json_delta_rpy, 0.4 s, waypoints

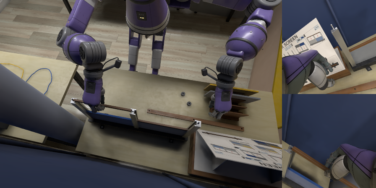R 578 -48 1060, 2 -2 -100, 100 0 2, 4, tips 15 37 124, 24 57 125, 6 57 125, -9 38 59. L 468 418 963, 0 0 -100, -97 -23 0, 19, tips 15 -30 124, 24 -64 126, 6 -64 125, -10 -40 66. Base. Camera 762 183 1657, -40 -13 -91, -22 97 -4

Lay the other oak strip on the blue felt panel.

{"right": {"position": {"x": -0.2, "y": -0.5, "z": -76.0}, "grip": 0.00, "thumb": {"thumb_x": 1.0, "thumb_y": 11.9, "thumb_z": -4.0}, "index": {"index_x": -1.4, "index_y": -6.8, "index_z": -2.7}, "middle": {"middle_x": -0.6, "middle_y": -5.7, "middle_z": -2.6}, "ring": {"ring_x": 0.0, "ring_y": -0.1, "ring_z": 0.0}}, "left": {"position": {"x": -0.1, "y": -0.2, "z": 0.0}, "thumb": {"thumb_x": 0.2, "thumb_y": -0.4, "thumb_z": 0.1}, "index": {"index_x": 0.0, "index_y": 0.1, "index_z": 0.0}, "middle": {"middle_x": 0.0, "middle_y": 0.1, "middle_z": 0.0}, "ring": {"ring_x": 0.0, "ring_y": -0.1, "ring_z": -0.7}}}
